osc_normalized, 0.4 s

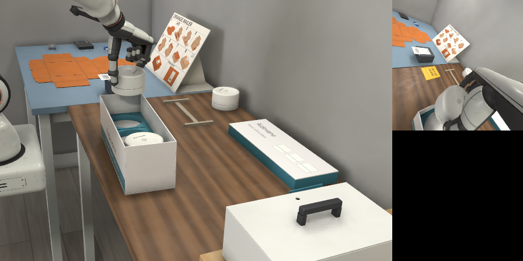R 478 166 219, 2 7 -100, 83 56 5, 68, tips 22 6 177, 22 126 178, 9 64 89, -15 61 79, -31 59 72. Base. Camera 119 -1203 655, 37 84 -41, 92 -38 5

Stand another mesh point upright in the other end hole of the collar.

[-0.104, -0.164, 0.003, 0.025, -0.011, 0.249, 0.23, 0.000, 0.000, 0.000, 0.000, 0.000, 0.000, 0.000, 0.000, 0.000, 0.000, 0.000, 0.000, 0.000, 0.000, 0.000, 0.000, 0.000, 0.000]
